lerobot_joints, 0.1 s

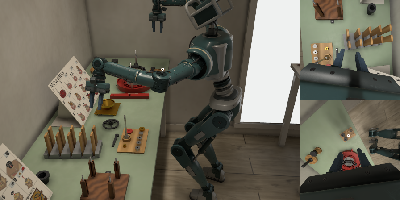R joints 137 37 -121 83 -55 95 127, 481 -230 331, 0 -1 -100, -100 -3 0, 44. L joints 120 81 -109 76 -114 100 84, 398 667 225, -3 43 -90, 100 8 0, 34. Torso joints 327. Base. Camera -407 1638 973, 40 -77 -51, -90 -44 -4
{"right_j1.pos": 136.5, "right_j2.pos": 36.5, "right_j3.pos": -121.0, "right_j4.pos": 83.5, "right_j5.pos": -55.2, "right_j6.pos": 94.9, "right_j7.pos": 126.7, "right_grip.pos": 40, "left_j1.pos": 120.3, "left_j2.pos": 80.5, "left_j3.pos": -109.2, "left_j4.pos": 76.0, "left_j5.pos": -113.8, "left_j6.pos": 100.0, "left_j7.pos": 84.4, "left_grip.pos": 31, "t1.pos": 327.2, "forward.pos": 0.0, "left.pos": 0.0, "turn_left.pos": 0.0}

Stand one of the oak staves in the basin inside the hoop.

{"right_j1.pos": 136.5, "right_j2.pos": 36.5, "right_j3.pos": -121.0, "right_j4.pos": 83.5, "right_j5.pos": -55.2, "right_j6.pos": 95.0, "right_j7.pos": 126.7, "right_grip.pos": 40, "left_j1.pos": 115.4, "left_j2.pos": 75.5, "left_j3.pos": -110.2, "left_j4.pos": 64.3, "left_j5.pos": -113.6, "left_j6.pos": 99.1, "left_j7.pos": 93.5, "left_grip.pos": 31, "t1.pos": 327.1, "forward.pos": -0.2, "left.pos": 0.1, "turn_left.pos": 0.0}
